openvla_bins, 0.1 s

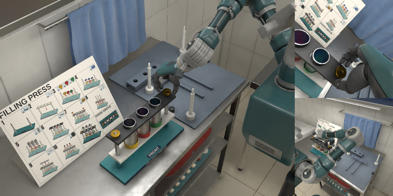R 69 -29 1244, 1 73 68, -85 -34 39, 40, tips 15 18 124, 24 74 126, 6 73 125, -10 40 61, -21 40 56. Base. Camera 1036, -1 -73 -68

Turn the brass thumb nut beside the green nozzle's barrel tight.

126 127 129 128 128 128 104 128 128 128 128 128 128 128 128 128 128 128 128 128 128 128 128 128 128
